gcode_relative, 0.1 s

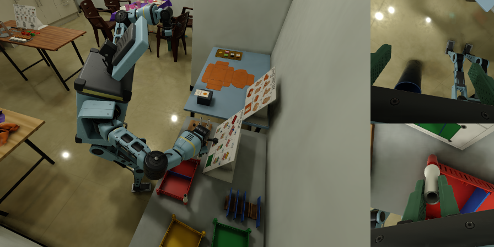R 529 -299 139, 0 0 -100, 15 -99 0, 18. L 412 434 483, 0 0 -100, 0 -100 0, 110. Base. Camera 372 -850 1070, 8 65 -75, 99 -12 0

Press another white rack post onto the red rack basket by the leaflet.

T1 G91 G1 X0.4 Y0.7 Z-2.0 A0.0 B0.0 C0.0 S0.4
